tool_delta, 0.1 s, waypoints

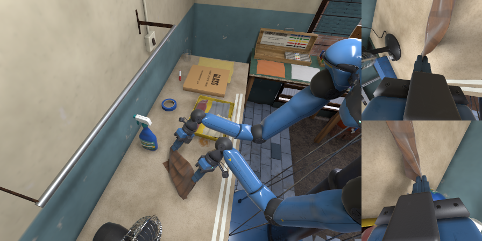R -40 872 574, -53 79 -31, -68 -62 -40, 3. L 62 872 399, -53 79 -31, 68 62 40, 3. Base. Camera 1845, -1 75 66, 100 1 0

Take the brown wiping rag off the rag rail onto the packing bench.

R500455498500505495497 L500546498501497497497 B500500500
